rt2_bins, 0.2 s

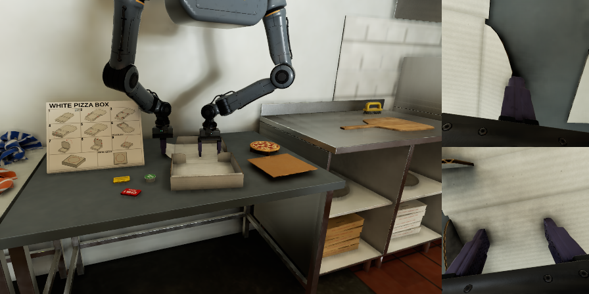R 210 -98 15, 0 0 -100, 37 93 0, 80. L 326 94 21, 0 1 -100, 37 93 1, 0. Base. Camera -891 493 461, 82 -49 -31, -51 -86 2

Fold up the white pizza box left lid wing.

0 128 128 128 128 128 128 37 125 120 140 128 128 128 255 128 128 128
